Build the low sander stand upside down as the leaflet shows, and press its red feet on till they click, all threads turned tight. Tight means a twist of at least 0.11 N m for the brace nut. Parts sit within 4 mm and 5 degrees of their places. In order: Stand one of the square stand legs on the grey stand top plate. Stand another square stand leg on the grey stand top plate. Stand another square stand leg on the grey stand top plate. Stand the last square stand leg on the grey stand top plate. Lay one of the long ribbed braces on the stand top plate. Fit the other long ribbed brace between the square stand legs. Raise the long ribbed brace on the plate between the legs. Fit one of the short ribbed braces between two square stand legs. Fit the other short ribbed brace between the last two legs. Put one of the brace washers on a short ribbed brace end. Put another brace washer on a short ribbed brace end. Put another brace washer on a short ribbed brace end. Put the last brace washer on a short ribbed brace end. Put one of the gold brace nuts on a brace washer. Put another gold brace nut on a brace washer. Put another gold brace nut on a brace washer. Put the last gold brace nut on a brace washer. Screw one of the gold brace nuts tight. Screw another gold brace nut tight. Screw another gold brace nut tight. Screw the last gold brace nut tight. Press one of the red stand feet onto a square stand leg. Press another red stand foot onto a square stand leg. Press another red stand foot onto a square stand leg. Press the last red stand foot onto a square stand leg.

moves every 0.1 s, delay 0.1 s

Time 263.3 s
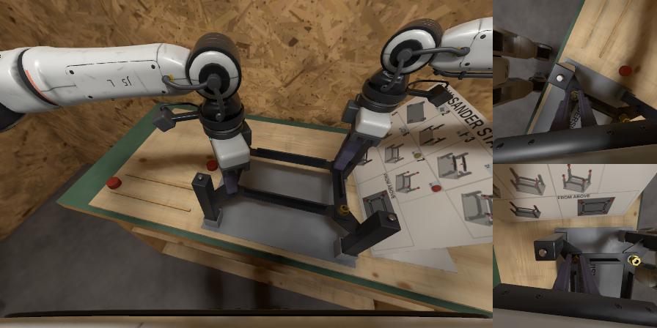C550 R562588326500600500459500409016e615505275 L492588309500600500466500594016e418524300 E500550

hold
R501501500500500500511 L500501500500500500511
hold
hold
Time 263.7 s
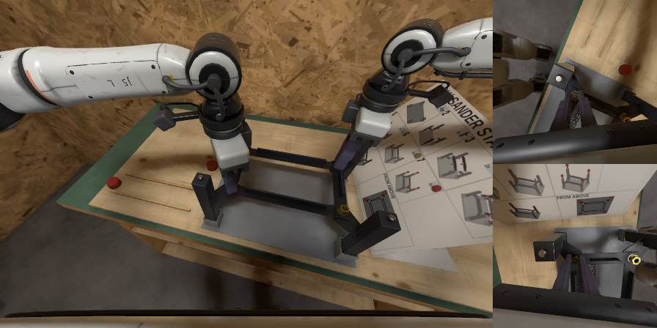C550 R562588326500600500459500409016e615505275 L492588309500600500467500595016e418524300 E500550

hold
hold
hold
R499499500500496500500 L500499500500495500500
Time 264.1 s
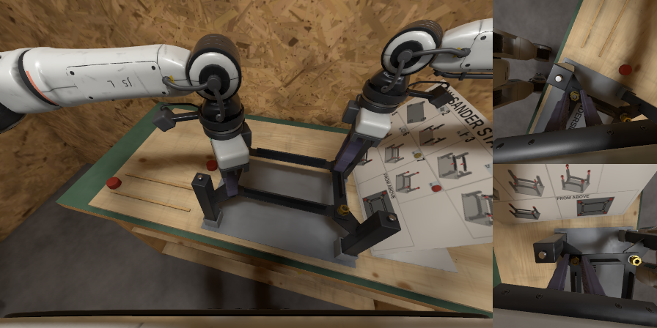C550 R563589326500600500459500409027e615505275 L492589309500600500467500595027e418525300 E500550

R500499500500476500500e499500501 L500499501500475500500
R500500500500454500500 L500499501500454500500
R500500500500445500500 L500500500500445500500
R500500500499443500500 L500500500500444500500
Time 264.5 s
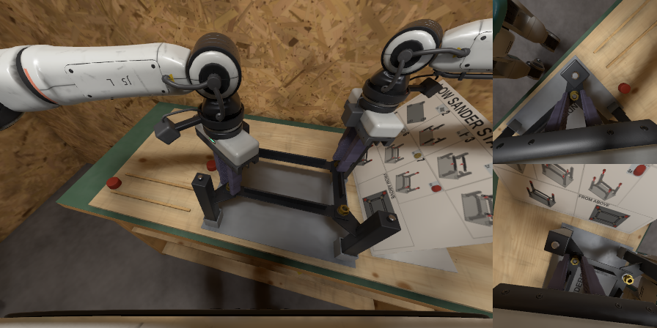C550 R563588326500600500505500400027e616506275 L492588309500600500427500569027e418524300 E500550

R500499500500443500500e501504501 L500499500500444500500e499492498
R500500500500443500500 L500499500500443500500
R500500500500443500500 L500500500500443500500
R500500500500444500500 L500500500500443500500
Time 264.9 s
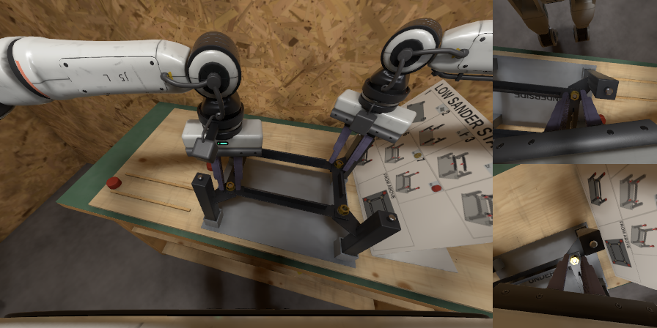C550 R563588326501600500580499440027e616509276 L492588309500600500401500489027e417521300 E500550

R500500500500444500500e502505500 L500500500500443500500
R500500500500443500500 L500500499500443500500
R500500500499443500500 L500500500500444500500e500490498
R500500500499443500500e501503500 L500500500500444500500
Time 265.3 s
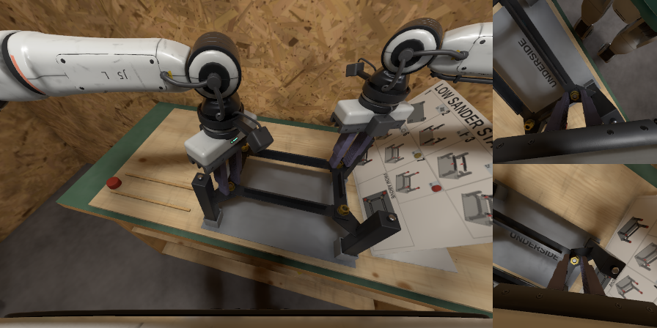C550 R563588326501600500597499522027e617511276 L492588309500600500445500417027e418519299 E500550

R500500500500443501500 L500500500500443500500
R500500500500444501500 L500500500500443500500
R500500500500444500500e501502500 L500500500500443500500
R500500500500443500500 L500500500501443500500
